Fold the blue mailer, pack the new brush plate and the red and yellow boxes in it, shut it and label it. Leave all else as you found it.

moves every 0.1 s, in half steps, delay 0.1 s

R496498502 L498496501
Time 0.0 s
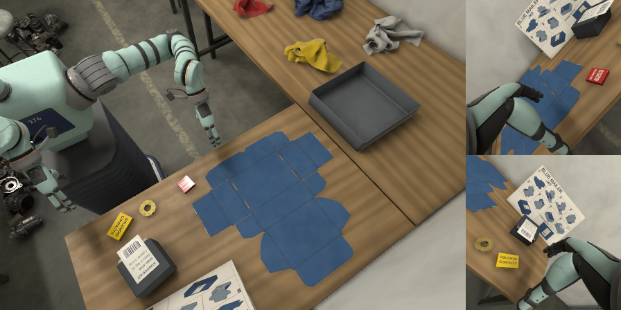C563 R373663308500600500548500412081t513490603i518589604m503590605e312601275 L466682364500600500452500588081t513510603i518411604m503411605e432663450

R496492502e498488505 L496492502e500488504
R496480502e492464515 L496480502e498462510
R496464502499500498500e487444524 L496464502499500498500e500440513
R495454504e485434528 L495452504e502430513
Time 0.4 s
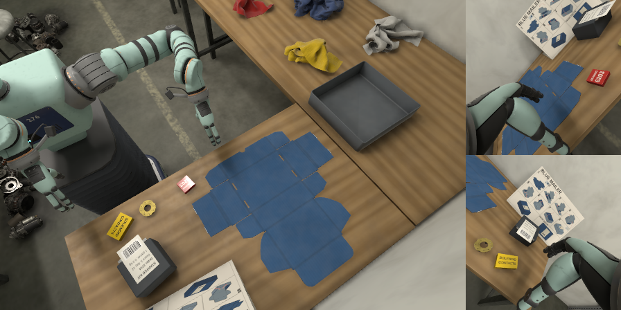C563 R373659308500600500548500412081t513490603i518589604m503590605e310594278 L466677364500600500452500588081t513510603i518411604m503411605e432655451

R495446503e484434526 L495446504e504428509
R496448500e486438522 L496448502e505432506
R497454499e490444520 L497452499e504438505
R499462498e495452516 L499460498e502448504
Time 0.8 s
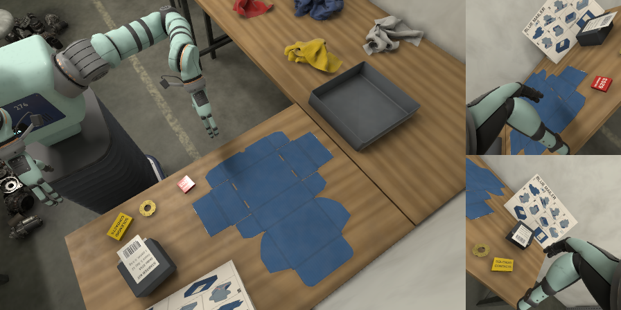C563 R372648308500600500548500412081t513490603i518589604m503590605e307579283 L465666364500600500452500588081t513510603i518411604m503411605e433640453

R497460499e496452515 L499460498e502450504
R498456501e495450516 L497456499e502446504
R496456502e495452516 L496456500e502446504
R496460500e495454513 L496460502e502452504
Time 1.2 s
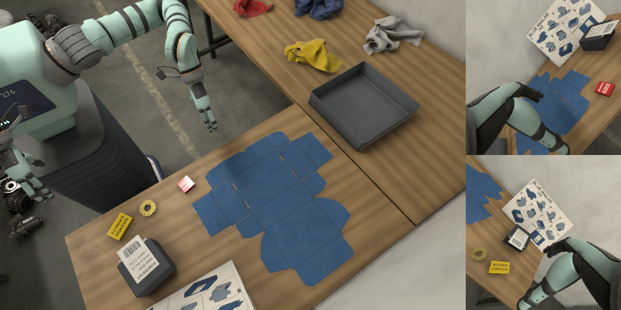C563 R373639308500600500548500412081t513490603i518589604m503590605e305568286 L465657364500600500452501588081t513510603i518411604m503411605e434628454

R497460499e496452515 L498458501e501450502
R499464498e498454514 L497460499e501450502
R497474499e503460512 L497474499e501458502
Re504474507 L497486499500500500500e501474502
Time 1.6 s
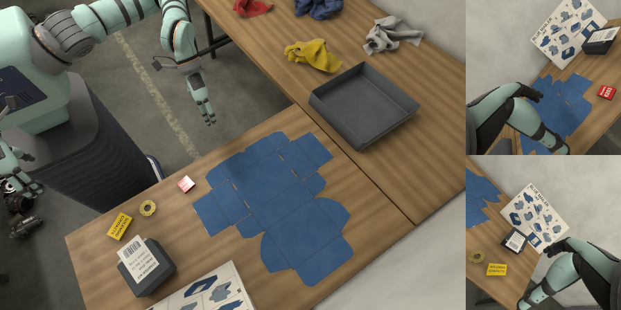C563 R373632308500600500548500412081t513490603i518589604m503590605e304558289 L465650364500600500452500588081t513510603i518411604m503411605e434617454

R497496499
L498498501
hold
R496494502500500500500
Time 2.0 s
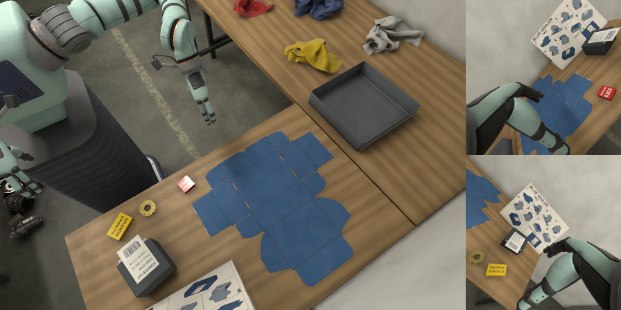C563 R373632308500600500548500412081t513490603i518589604m503590605e305557290 L466650364500600500452500588081t513510603i518411604m503411605e434616454

R496496502
R496496502 B500502500
B500507500
B500513501
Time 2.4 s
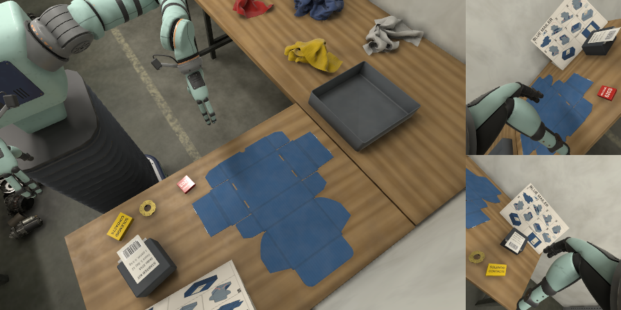C563 R373632308500600500548500412081t513490603i518589604m503590605e306557290 L466650364500600500452500588081t513510603i518411604m503411605e435616455

B500519501
B500525501
B499530502
B499535502
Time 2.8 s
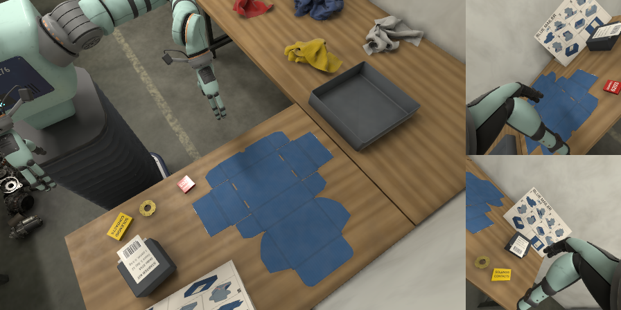C563 R383632314500600500549500413081t513490603i518589604m503590605e316557296 L476650370500600500451500587081t513510603i518411604m503411605e444616461

B500540502
B500545502
B499549502
B499553503
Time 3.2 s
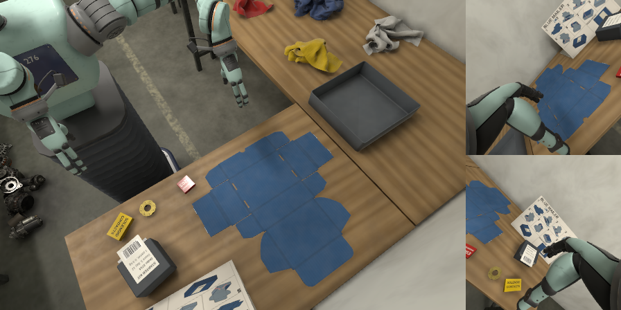C563 R401632324500600500549500413081t513490603i518589604m503590605e333557305 L493650381500600500451500587081t513510603i518411604m503411605e461616471

B499557503
B499560503
B499562503
B499564503
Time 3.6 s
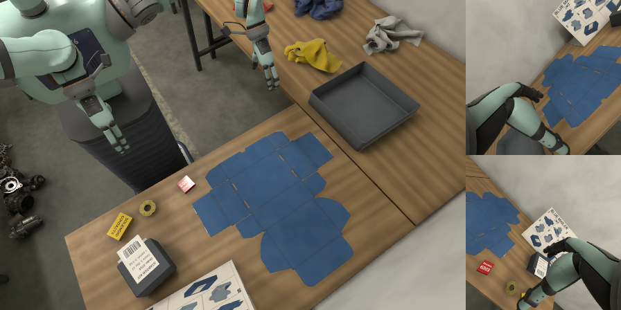C563 R425632338500600500550500413081t513490603i518589604m503590605e357557319 L516650396500600500450500587081t513510603i518411604m503411605e483616486

B499566503
B499568503
B499568504
B499568504
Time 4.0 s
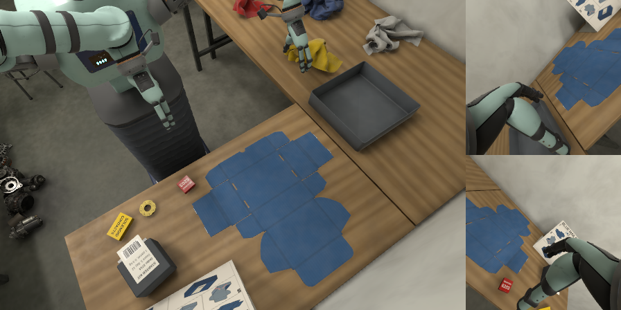C563 R451632354500600500551500414081t513490603i518589604m503590605e384557334 L542650413500600500449500586081t513510603i518411604m503411605e508616502

B500568503
B500568503
B499566503
B499564503
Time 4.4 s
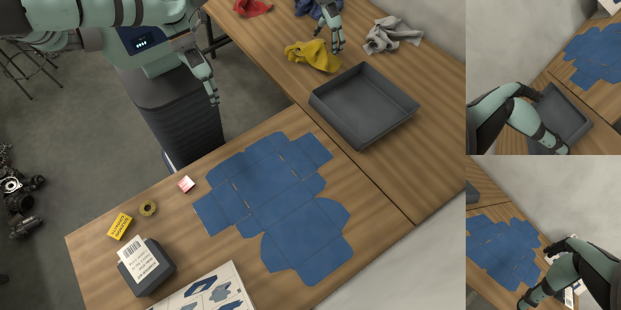C563 R478632370500600500552500415081t513490603i518589604m503590605e410557349 L568650430500600500448500586081t513510603i518411604m503411605e533616519

B499562503
B499559503
B499556503
B499552503
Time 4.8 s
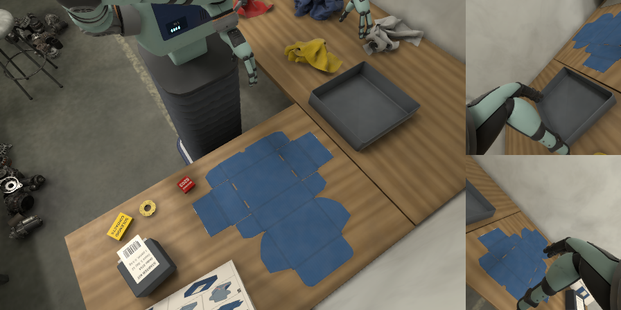C563 R501632385500600500553500415081t513490603i518589604m503590605e433557363 L591650446500600500447500585081t513510603i518411604m503411605e555616534

B499548503
B500544502
B500539502
B499534502
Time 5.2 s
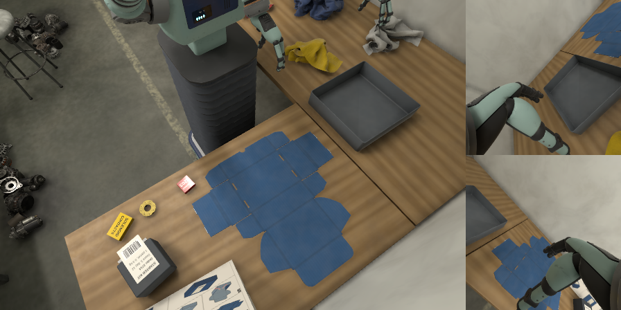C563 R519632396500600500553500415081t513490603i518589604m503590605e451557374 L608650458500600500447500585081t513510603i518411604m503411605e571616546

B499529501
B500524501
B500518501
B500512501
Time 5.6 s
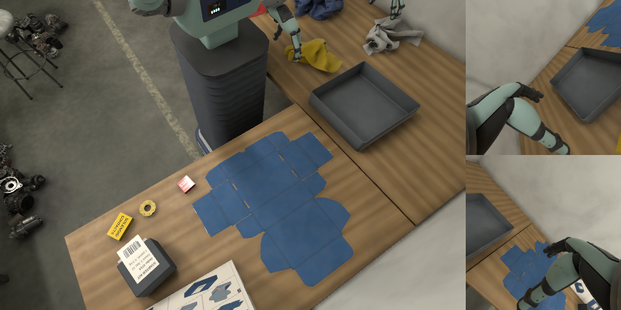C563 R528632403500600500554500416081t513490603i518589604m503590605e460557380 L617650464500600500447500585081t513510603i518411604m503411605e580616552

B500506500
hold
hold
hold
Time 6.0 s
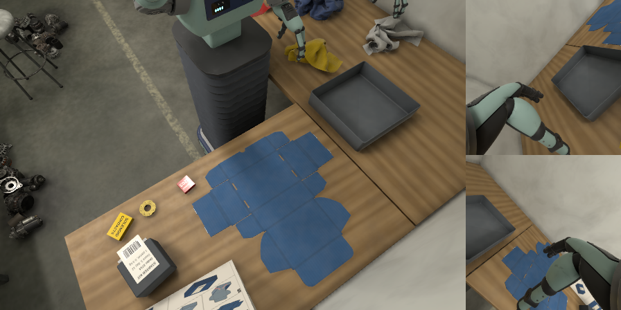C563 R529632403500600500554500416081t513490603i518589604m503590605e462557381 L618650465500600500447500585081t513510603i518411604m503411605e581616553

hold
hold
hold
Le502524495
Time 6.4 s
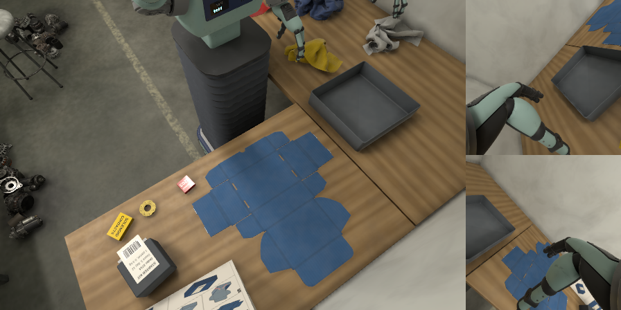C563 R529632403500600500554500416081t513490603i518589604m503590605e462557381 L618650465500600500447500585081t513510603i518411604m503411605e581616553

Le504548489
Le503554488
L493498495e505554482
L481510469e515524477
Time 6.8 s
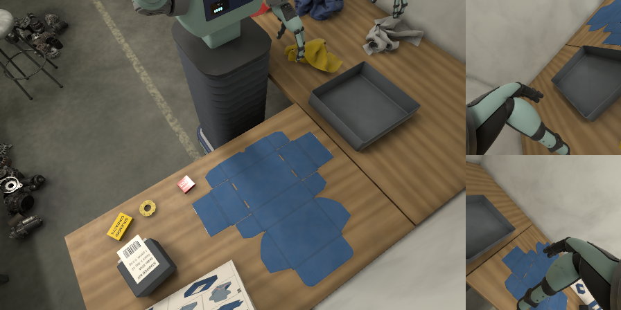C563 R529632403500600500554500416081t513490603i518589604m503590605e462557381 L618650464500600500447500584081t513510603i518411604m503411605e582627550

L466524443502500499500e529496468
L458530427e539482456
L454532420503500501500e546470448
L453534418e549470436
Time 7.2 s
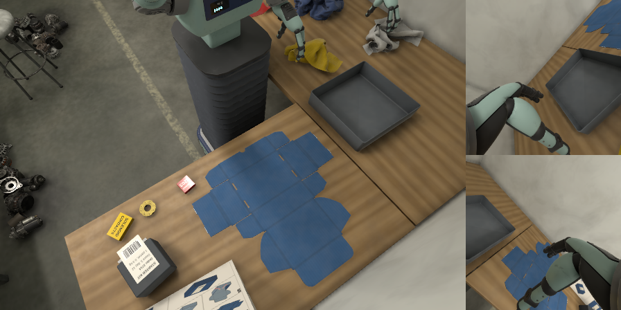C563 R529632403500600500554500416081t513490603i518589604m503590605e462557381 L610657449500600502446498584081t513510603i518411604m503411605e590623541

L453534418502500499500e548484430
L452532421e543508419
L454532420501500502500e534546414
L454532420501500502500e522572404
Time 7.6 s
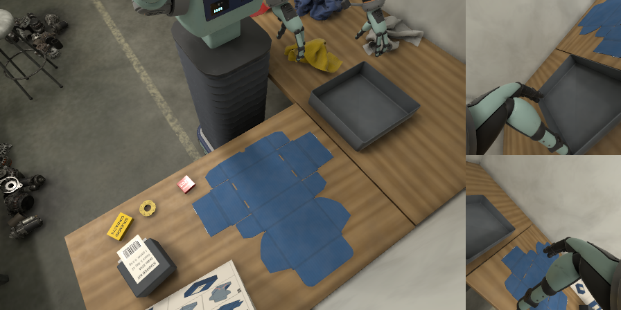C563 R529632403500600500554500416081t513490603i518589604m503590605e462557381 L600666431500600504446497584081t513510603i518411604m503411605e600625523

L451532419502502499500
L451534417
L451532417500500500500
L452532421503500501500
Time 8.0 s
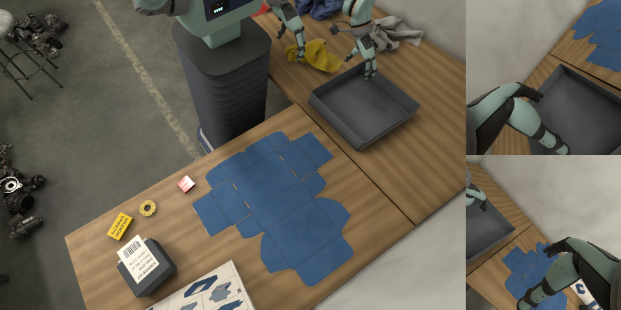C563 R529632403500600500554500416081t513490603i518589604m503590605e462557381 L590674413500600506446495584081t513510603i518411604m503411605e601640500

L454534420
L454534420500500500500
L455534422502500499500
L454534420
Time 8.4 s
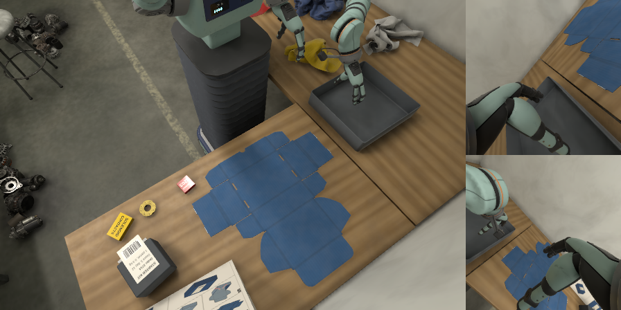C563 R529632403500600500554500416081t513490603i518589604m503590605e462557381 L580682395500600509447493584081t513510603i518411604m503411605e595649479

L454534420500500500500
L455534422500500500500
L455534422502500499500
L454534420
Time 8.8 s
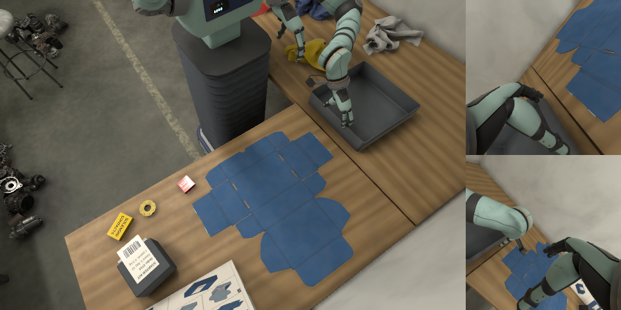C563 R529632403500600500554500416081t513490603i518589604m503590605e462557381 L570690377501599511447491584081t513510603i518411604m503411605e585653461

L455534422500500500500
L459532426501500502500
L464528435501500502500
L471522450
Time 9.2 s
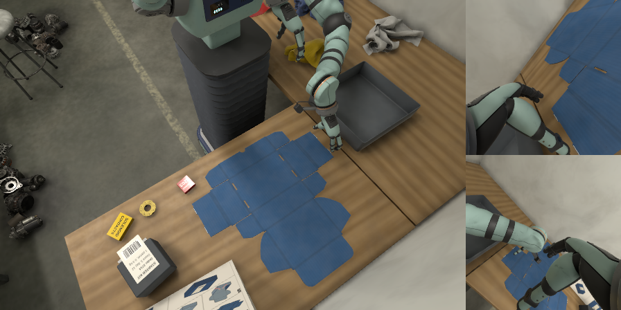C563 R529632403500600500554500416081t513490603i518589604m503590605e462557381 L561698360500599513447489584081t513510603i518411604m503411605e572652445

L481516465
L489508483
hold
hold
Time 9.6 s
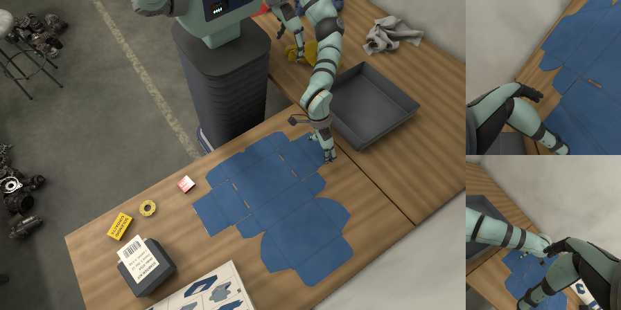C563 R529632403500600500554500416081t513490603i518589604m503590605e462557381 L558700355500599512447490584081t513510603i518411604m503411605e568651441

hold
hold
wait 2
L499494503
hold
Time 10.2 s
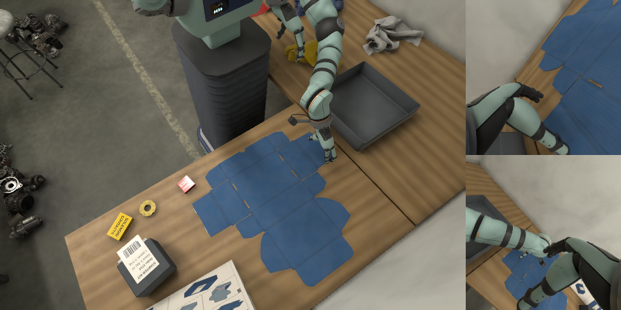C563 R529632403500600500554500416081t513490603i518589604m503590605e462557381 L558700355500599512447490584081t513510603i518411604m503411605e568651441

hold
hold
R499498503
R500504509506502499500
R503512519519504497500e503514488
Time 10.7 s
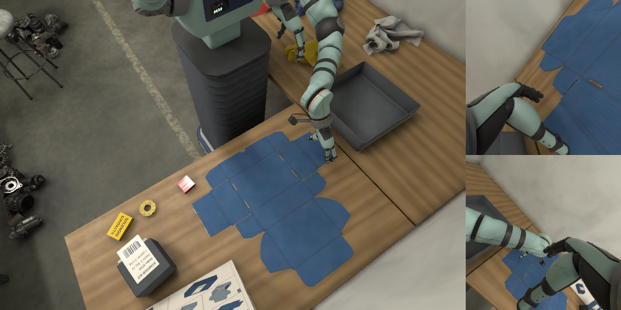C563 R529632404500600502553501415081t513490603i518589604m503590605e462558381 L558700355500599512447490584081t513510603i518411604m503411605e568651441

R507518532531506496500e504524480
R511522546542510495500e506534475 L498498501
R514526560557514494500e507546470
R518520573571520494500e506556462
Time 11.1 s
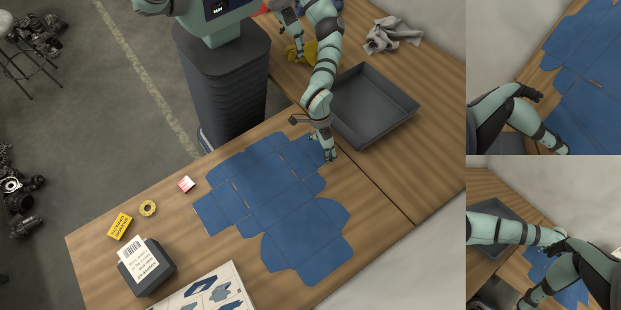C563 R532638414505594534547527416081t513490603i518589604m503590605e464564376 L558700355500599512447490584081t513510603i518411604m503411605e568651441

R525508583583528493500e504566458
R532492589598536495500e500580455
R540470585610544497500e498594454
R550444567623554500500e492602457
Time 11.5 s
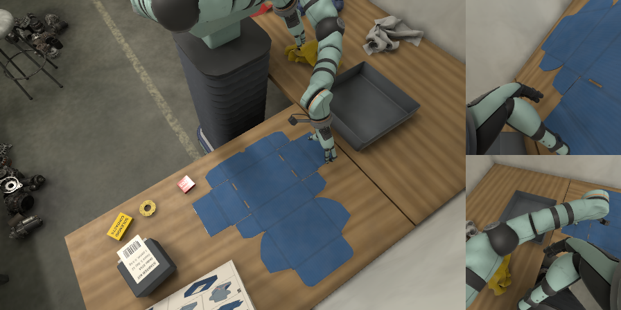C563 R540635435525549583529578445081t513490603i518589604m503590605e465581367 L558700355500599512447490584081t513510603i518411604m503411605e568651441

R562422536634564506500e485608461
R573408491645570514500e478622464
R579404434654576518500e471634472
R578424377660580522500e467638483
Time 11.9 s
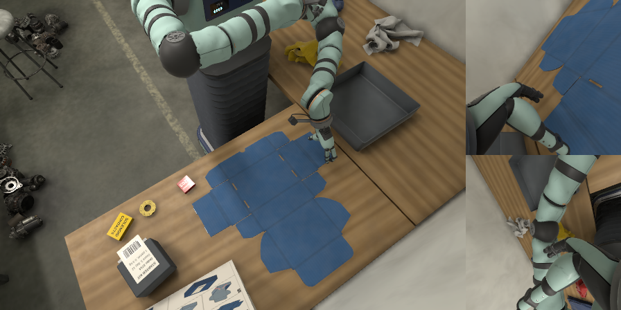C563 R558613432569464563515592536081t513490603i518589604m503590605e461605360 L558700355500599512447490584081t513510603i518411604m503411605e568651441

R564454344655576520500
R543486343640570514500
R524504363623564506500e487578511
R508516385608558498500e495558513
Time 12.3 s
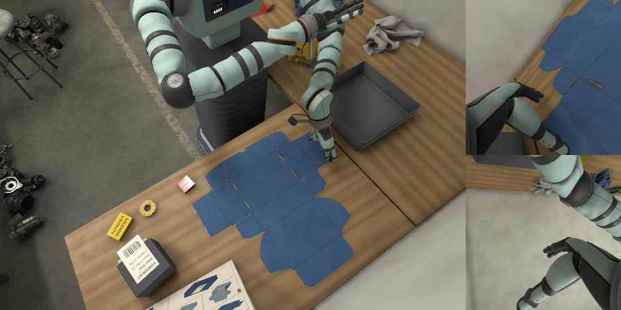C563 R569608396584455468544520587081t513490603i518589604m503590605e456626360 L558700355500599512447490584081t513510603i518411604m503411605e568651441

R493528394601554493500e501552515
R478540401594554487500e501548515
R463552407588554484500e502546517
R451560408582556482500e500544518
